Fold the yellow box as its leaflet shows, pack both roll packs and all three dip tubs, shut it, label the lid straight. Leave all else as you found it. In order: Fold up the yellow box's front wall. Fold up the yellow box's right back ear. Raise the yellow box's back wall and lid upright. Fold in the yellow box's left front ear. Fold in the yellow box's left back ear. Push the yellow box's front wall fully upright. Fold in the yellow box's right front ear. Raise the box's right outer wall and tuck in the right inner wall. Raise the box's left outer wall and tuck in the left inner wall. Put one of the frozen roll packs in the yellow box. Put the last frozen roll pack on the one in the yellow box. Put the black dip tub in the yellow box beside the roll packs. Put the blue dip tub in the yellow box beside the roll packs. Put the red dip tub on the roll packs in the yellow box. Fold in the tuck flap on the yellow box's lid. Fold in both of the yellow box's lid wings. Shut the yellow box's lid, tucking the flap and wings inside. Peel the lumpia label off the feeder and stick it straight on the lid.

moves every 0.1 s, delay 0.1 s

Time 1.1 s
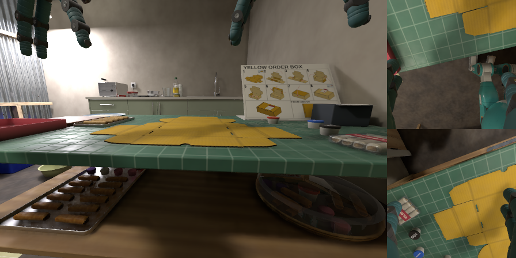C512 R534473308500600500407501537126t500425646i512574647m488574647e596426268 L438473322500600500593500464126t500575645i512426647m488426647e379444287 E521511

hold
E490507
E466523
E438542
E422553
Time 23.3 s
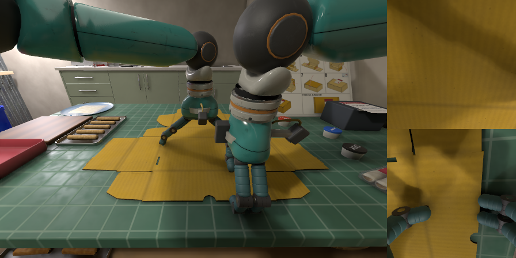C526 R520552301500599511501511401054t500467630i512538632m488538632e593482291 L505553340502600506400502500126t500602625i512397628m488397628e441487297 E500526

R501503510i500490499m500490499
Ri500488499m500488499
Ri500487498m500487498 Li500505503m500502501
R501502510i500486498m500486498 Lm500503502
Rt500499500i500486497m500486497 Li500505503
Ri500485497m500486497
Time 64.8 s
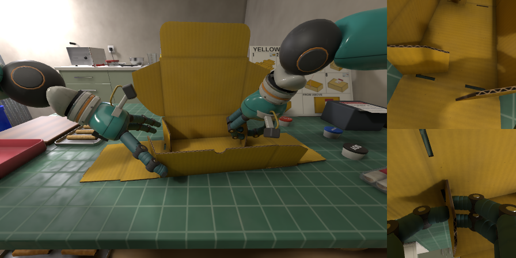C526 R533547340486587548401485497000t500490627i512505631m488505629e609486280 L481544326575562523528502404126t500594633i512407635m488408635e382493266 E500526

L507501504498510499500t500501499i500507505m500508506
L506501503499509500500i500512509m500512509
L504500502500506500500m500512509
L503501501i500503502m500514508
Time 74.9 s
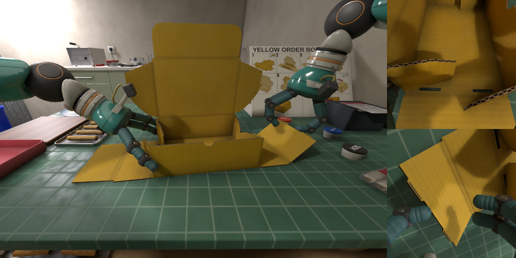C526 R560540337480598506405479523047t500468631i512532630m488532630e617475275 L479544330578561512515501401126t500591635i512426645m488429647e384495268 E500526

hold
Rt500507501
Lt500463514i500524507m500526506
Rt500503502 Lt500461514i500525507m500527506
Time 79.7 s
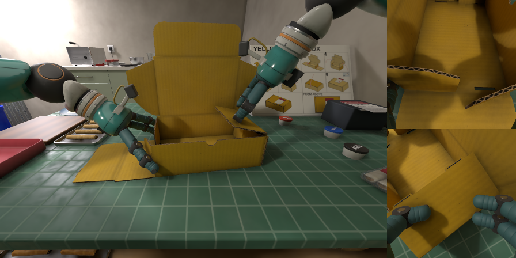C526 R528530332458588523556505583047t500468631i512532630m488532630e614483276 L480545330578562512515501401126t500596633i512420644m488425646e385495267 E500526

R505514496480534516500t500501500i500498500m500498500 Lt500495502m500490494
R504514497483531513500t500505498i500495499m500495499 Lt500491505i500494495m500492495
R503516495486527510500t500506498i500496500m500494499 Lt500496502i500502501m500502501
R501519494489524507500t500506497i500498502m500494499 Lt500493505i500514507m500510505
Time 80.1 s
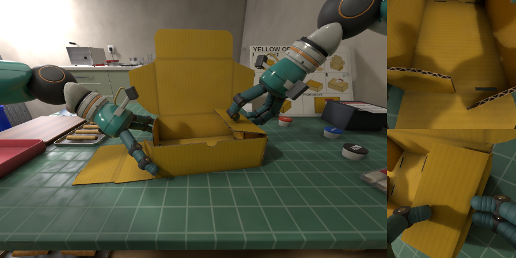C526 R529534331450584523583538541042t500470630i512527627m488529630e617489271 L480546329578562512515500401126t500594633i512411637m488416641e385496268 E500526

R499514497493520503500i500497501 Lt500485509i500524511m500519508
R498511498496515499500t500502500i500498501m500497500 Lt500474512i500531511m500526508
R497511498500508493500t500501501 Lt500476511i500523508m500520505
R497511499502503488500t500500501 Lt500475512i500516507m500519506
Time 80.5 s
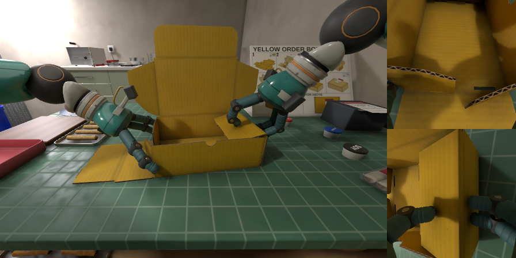C526 R530539330456585529590542514037t500473628i512526630m488529630e616491271 L479545329578562512515501401126t500590635i512427645m488428646e384496267 E500526

R497511499503501486500m500495500 Lt500483510i500506504m500512505
R498511499503501487500 Lt500488508i500502503m500508504
R499511500502500488500e487499513 Lt500490506i500502501m500506502
R500510500502500488500m500496499 Lt500492505i500502501m500505502
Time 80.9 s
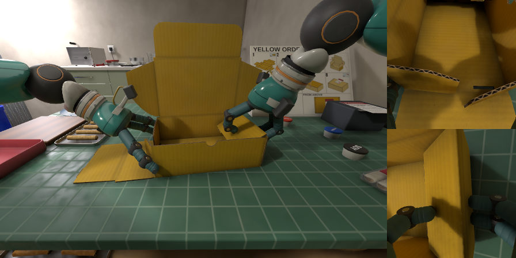C526 R530543330474590534596523513037t500473628i512526630m488528630e611491276 L479545329578562512515501401126t500591636i512423645m488428647e384496267 E500526

R501509500502500489500t500503500i500497499m500495499 Lt500493504i500502501m500504501
R502509500501500490500i500496499 Lt500494504i500501501m500503502
R502508500501500492500t500504500i500496499 Lt500494503m500503501
R502507500502499494500t500504499i500496499m500496499 Lt500495503i500501501m500502501
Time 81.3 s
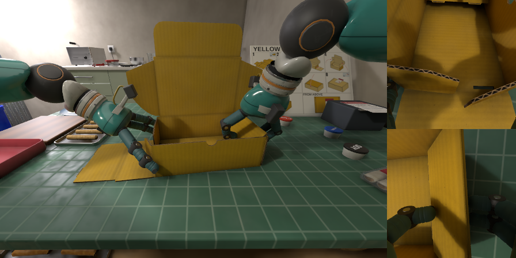C526 R531546330488592536599508513033t500474628i512524629m488525629e606491280 L479545329578562512515501401126t500592635i512421644m488426647e384495268 E500526

R503506501503499495500t500504499i500496499m500495499
R503506501502500496500t500504499i500495499m500495499
R503505500501500497500t500504499i500495499m500495499 Lm500502500
R503504500501500497500t500505500m500495500
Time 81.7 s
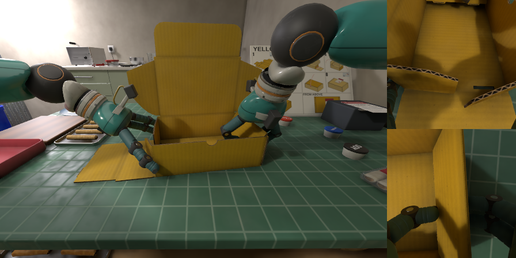C526 R532547331494592540599501514027t500478627i512521628m488521628e605492280 L479545330578562512515501401126t500592635i512419643m488426647e384495268 E500526

R503503500t500506499i500495499 Lm500501500
R503502500t500507499i500495499m500495500 Lm500501501
R504502500t500507498i500494499m500494499
R504501501t500508497i500493498m500493498
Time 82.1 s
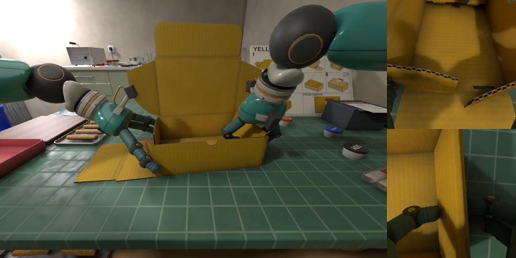C526 R532547331495591540599499514023t500479629i512519628m488519629e605492280 L480545330578562512515501401126t500592635i512419643m488425646e385496268 E500526

Rt500509496i500493498m500493498
R503500501t500510495i500493498m500493498
R503500500t500511495i500493498m500493498
R502500500t500512495i500492498m500493498
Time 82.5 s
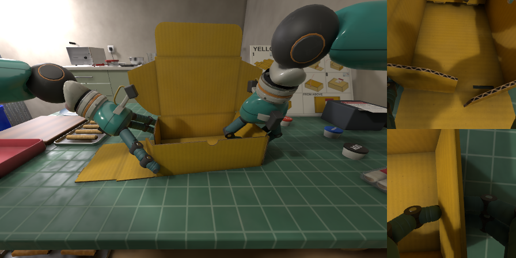C526 R533547331495592540599499514019t500480629i512516628m488516629e606491280 L480545330578562512515500401126t500591635i512420644m488425646e385496268 E500526

Rt500513494m500492498
Rt500513493i500491497m500491497
Rt500514492i500490496m500490496
hold
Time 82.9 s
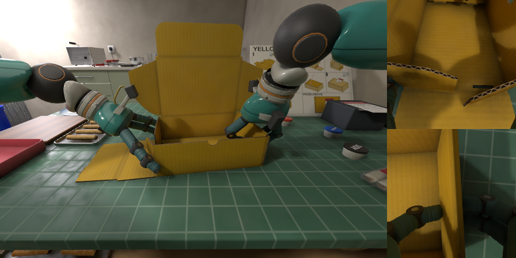C526 R534547331495591540599499514016t500482630i512515629m488515629e606491280 L480545330578562512515500401126t500591635i512420644m488425646e385496268 E500526

hold
hold
hold
R500499500
R501499501
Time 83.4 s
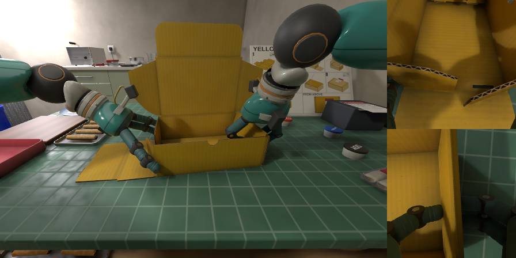C526 R534547331495591540599499514014t500483630i512514629m488514629e606491280 L480545330578562512515500401126t500591635i512420644m488425646e385496268 E500526

R501499501
R502498501t500515491i500490497m500491497
R503498501
R503498501
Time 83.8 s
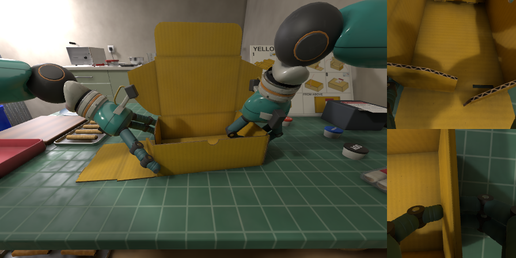C526 R534546331495591540599499514013t500483630i512513629m488513629e607491280 L480545330578562512515500401126t500591636i512420644m488425646e385496268 E500526

hold
R502499501
hold
hold
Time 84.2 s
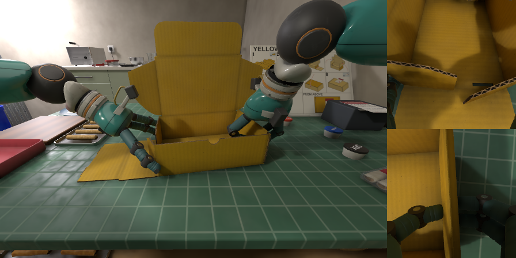C526 R535546331495591540599499514012t500484631i512513629m488513629e607490279 L480545329578562512515500401126t500590636i512420644m488425646e385496268 E500526

R500500500500499500500
Rt500515489
hold
hold
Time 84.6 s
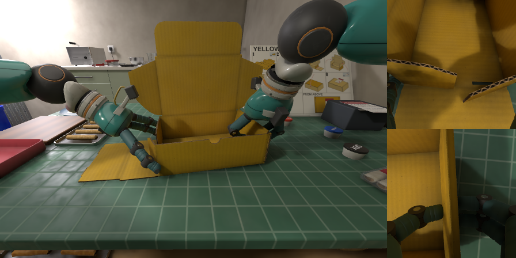C526 R535546331495591540599499515012t500484631i512513629m488513629e607490279 L480545329578562512515500401126t500590637i512420644m488425646e385496268 E500526

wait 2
R500500499
hold
Rt500516488m500491497
Rt500517486i500490495m500490495
Rt500519485i500488495m500489495 L500500500
R500501500501500500500t500516487i500490496m500491496 Lt500499501i500501500m500501500
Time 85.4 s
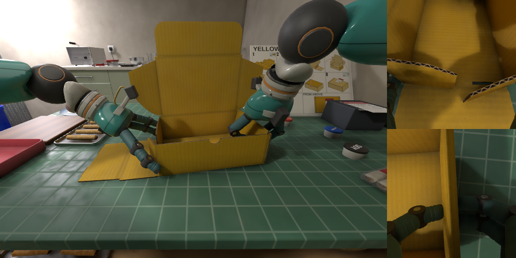C526 R535546331495591540599499515011t500484630i512513629m488513629e607490279 L480545329578562512515500401126t500590637i512421644m488425646e385496268 E500526

R500502501t500513490i500494498m500494498 Lt500499500i500500501m500499500
R500504501502500500500t500509493i500497500m500497500 Lt500501499i500498499m500498499
R500506502504500500500t500507494i500498500m500498500 Lt500503497i500497498m500497498
R500506502504499501500m500498500 L499500499t500505496i500497497m500496497
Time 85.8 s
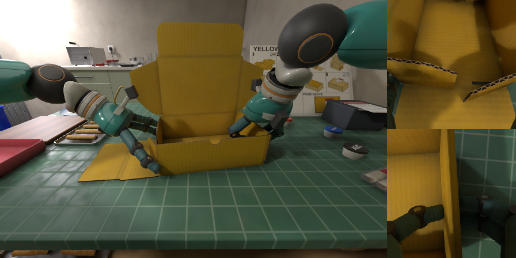C526 R535547332495590544599499514012t500485630i512513630m488514630e607491279 L480545329578562512515501401126t500591635i512419643m488424646e385496268 E500526

R501508501504499501500t500506495 L497499498t500508493i500489491m500488492
R501510502504500500500 L492497496500499500500t500490507i500514504m500511502
R501512503503500500500 L484495492499499500500i500513506m500511504
R502513503503500500500t500505498i500496499 L480494492499499500500t500488509i500510507m500509505
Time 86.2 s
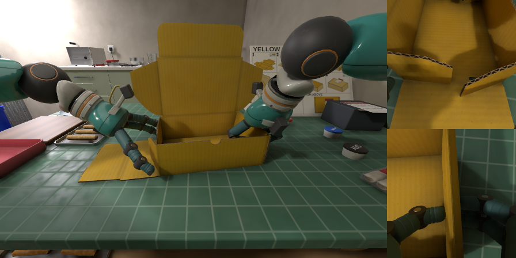C526 R535549333493587549599499515011t500486626i512514630m488514630e608494277 L476544327577562513516500401126t500588637i512423643m488427645e381494265 E500526

R502513502504500500500t500504499 L482495494t500488508i500491496m500506502
R502512502504500500500e501511493 L484496496t500489505m500512500
R502512503503499500500e501514492 L486497497t500489504m500512500
R502513503503499500500t500503501i500497499m500496499e500515491 L488498498t500489501m500511499
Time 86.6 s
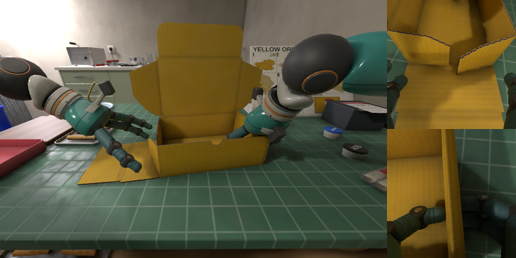C526 R535551334493584554599499516010t500487626i512513630m488514630e609497275 L468542325577562513517500401126t500574645i512416640m488439647e377492260 E500526

R502515503503500501500m500496498e500516490 L491499499t500491501m500511500
R501515503503500501500e500514491 L494499501t500489500m500512500
R501514502e501511494 L497501501t500491500m500513500
Rt500501500i500496500m500497500 Lt500493500m500512500
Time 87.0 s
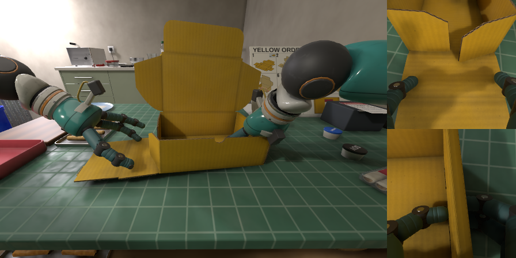C526 R535552335493583555599498515007t500489627i512513629m488512629e608500274 L465542324577562513517500401112t500562646i512414639m488451647e375491258 E500526

Lt500495500m500512500
Rt500501500 Lt500496500m500511500
Ri500497499 Lt500496500m500505500
Rm500497499 Lt500496500m500504500
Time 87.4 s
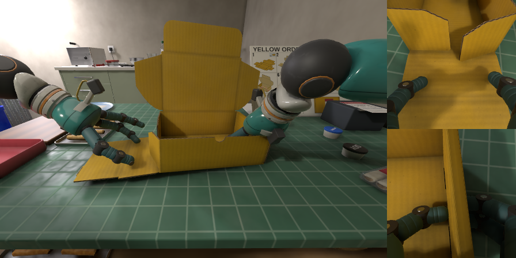C526 R535552335494583555599498515006t500489627i512512630m488512629e608500274 L465542324577562513517500401100t500556646i512414639m488463647e375491258 E500526

Lt500495500
R501513501 Lt500495500
Re502511491 Lt500495500
R501514501 Lt500495500
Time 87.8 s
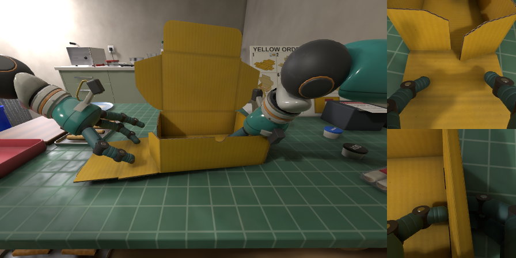C526 R535552335493583555599498515006t500489627i512512630m488512629e608501274 L465542324577562513517500401094t500550646i512414639m488464647e375491258 E500526

Re501514490
R501515501501499501500 Lt500497500
Lt500497500
R501515501
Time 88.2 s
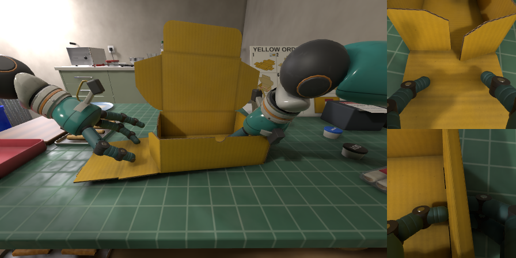C526 R535552335494584554599497515006t500489627i512512629m488512629e607503273 L465542324577562513517500401089t500546646i512414639m488464647e375491259 E500526

Lt500498500
R501516501 Lt500509500i500501501m500501500
Lt500505500i500504502m500504500
Lt500501500i500507503m500506499
Lt500494500i500507503m500507499
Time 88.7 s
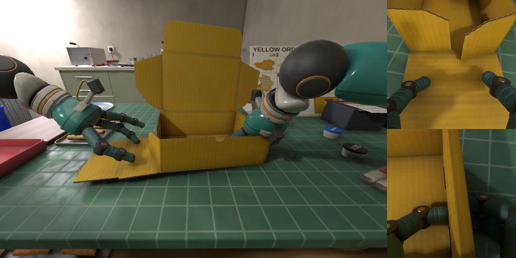C526 R535552335494584554599497515006t500489627i512512629m488512629e607503273 L465542324577562513517500401092t500551646i512416641m488466647e375491259 E500526

Li500505503m500506499
Lt500496500i500503502
Li500503502m500502500
Lt500498500i500503502
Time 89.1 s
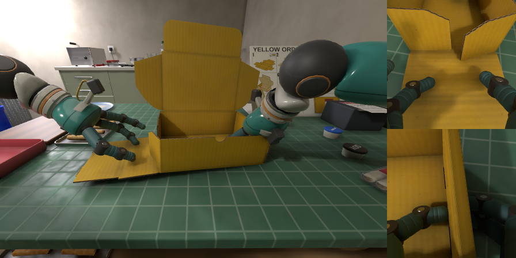C526 R535552335494584554599497515006t500489627i512512629m488512629e607503273 L465542324577562513517500401080t500545646i512422644m488472646e375491259 E500526

Rm500498500 Lt500497500i500504502
R501515501501500502500t500500501i500498500 Lt500496500i500504502
Lt500495499i500505502
Lt500495499i500505502
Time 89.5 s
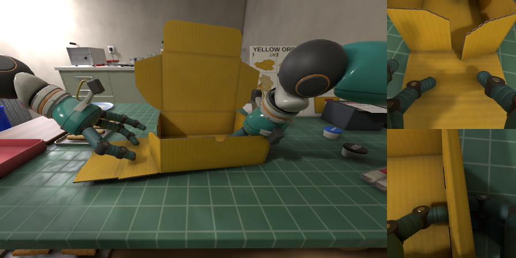C526 R535552335494584553599498515006t500489628i512512630m488512629e607503273 L465541324577562513517500401074t500541646i512427646m488472646e375491259 E500526

R501516501501499501500 Lt500493499i500507503
Li500507503
Lt500495500i500506502
Rm500499501 Lt500496500i500505501
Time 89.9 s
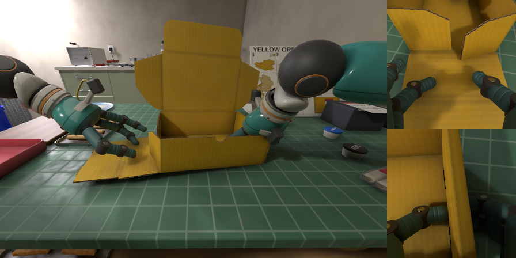C526 R535552335494584553599497515006t500489628i512512630m488512629e607503273 L465541324577562513517500401064t500534645i512434649m488472646e375491259 E500526

Li500504500
Lt500497499
Lt500497499i500502499
Li500502499
hold
Lt500498500i500501500
Li500501500
hold
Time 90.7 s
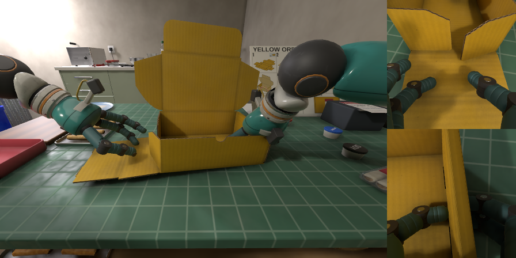C526 R535552335494584553599498515006t500489628i512512630m488512628e607503273 L465541324577562513517500401054t500528644i512440648m488473646e375491259 E500526

Rt500499500 Lt500499500i500502500
Lt500499500
hold
Lt500499500
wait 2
R501515501 Li500501500
R501514502503499502500t500502499m500498500
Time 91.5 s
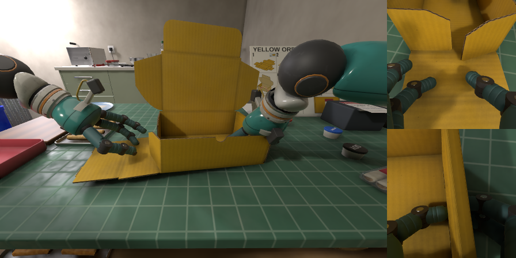C526 R535552335494585553599498515007t500488628i512512630m488512628e607503273 L465541324577562513517500401052t500527644i512442648m488473646e375491259 E500526

R501514503505499502500i500497499
R501513504506499502500
R501513504506499502500
R501512505507500502500
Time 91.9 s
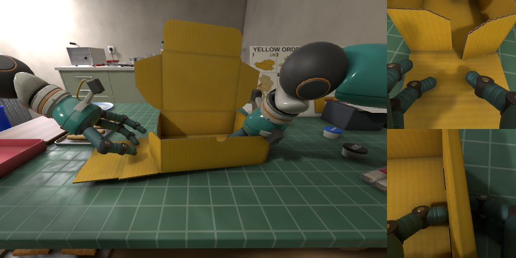C526 R535552335494583556599497516007t500489628i512512630m488512629e607503273 L465541324577562513517500401052t500527644i512442648m488473646e375491259 E500526

R501513505507500503500m500497500e502514487
R501512505506499503500e502516486
R501513504e502516486
R501515504e502515487
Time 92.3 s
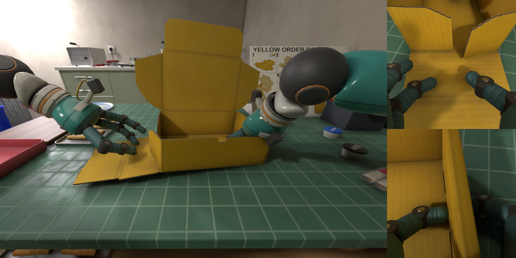C526 R535552336494580559599497515006t500489627i512512630m488512629e607507271 L465541324577562513517500401052t500527644i512442648m488473645e375491259 E500526

Re503511488
R502516503
R501517503
hold
hold
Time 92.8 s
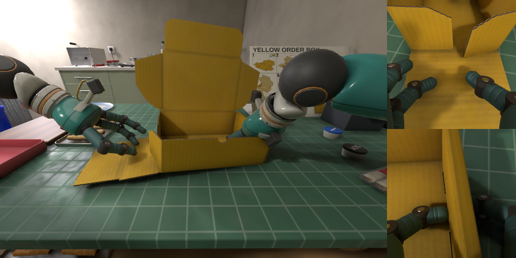C526 R535553337494580560599497514006t500489627i512512630m488512628e606508270 L465542324577562513517500401052t500527644i512442648m488473645e375491259 E500526

Rt500501500 L500502503t500498500i500502500m500501500
Rt500503499i500495498m500495500 L500503504t500496499i500504501m500502500
L500504504t500496499i500505501
Rt500504498i500494498 L500505505i500504500
L500505505t500499500i500501500m500499500
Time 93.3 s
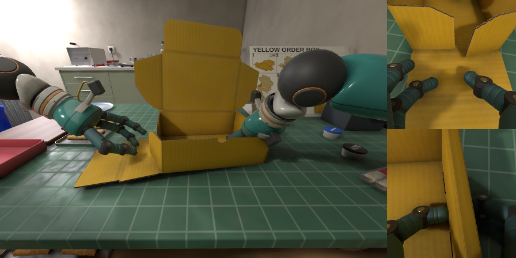C526 R535553337494580560599496514006t500489627i512512630m488512628e606508270 L465542325577562513517500401045t500523643i512446649m488476645e376492259 E500526

L500505505t500513503i500515499m500487502
L500505506i500516499m500484502
L500505506t500511502i500515498m500483502
L500506506i500508498m500486501
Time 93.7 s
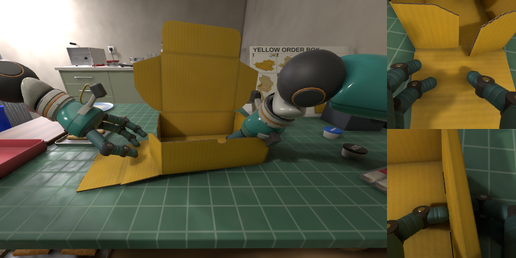C526 R535553337495580560599496514006t500489627i512512630m488512628e606509271 L465544327577562513517500401052t500534646i512460648m488468646e377493260 E500526

R502517502 L500506505m500489501
L500506505
L500506505
L500506504m500493501
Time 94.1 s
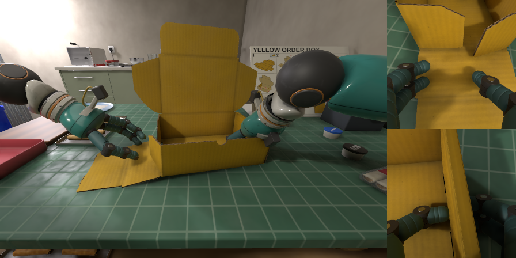C526 R535553337496580560599495513006t500490627i512512630m488513628e605509271 L465545328578562514517501401054t500536646i512465647m488464646e378494260 E500526

R502518502 Lm500493501
hold
hold
R503519502
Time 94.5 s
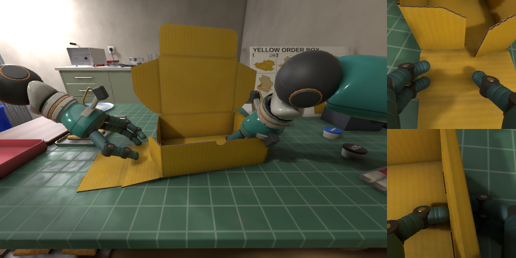C526 R535553337496580560599495513005t500490627i512512630m488513628e605509271 L465545328578562514517501401054t500536646i512465647m488465646e378494260 E500526

hold
hold
L502502500498499500500
L503498496498497500500
L506493493499496500500m500494502
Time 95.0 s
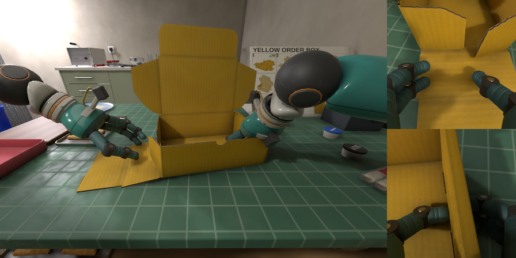C526 R535553337496580560599495513005t500490627i512512630m488513627e605509271 L465545328577562514518500402055t500536646i512465647m488462647e377493259 E500526

R502519502 L508490491499496500500m500498501
L509489492499497500500m500501501
L512490494500497500500m500504500e497488501
L518494499m500505500e503493508
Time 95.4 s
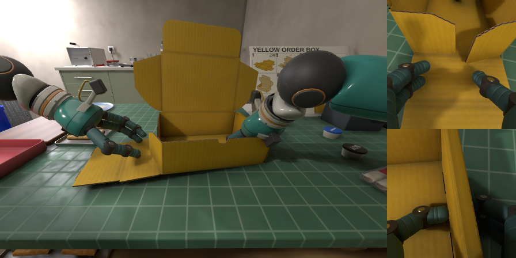C526 R535553337494580560599496515006t500489627i512512630m488512626e606509270 L468540324577562519524500403057t500536646i512465647m488458648e374488258 E500526

L524498504t500506500i500494500m500500499e510501514
L527501507t500515500i500486500m500490499e514506517
L527501509t500518500i500483500m500486499e515505518
L528502508t500517499i500484500
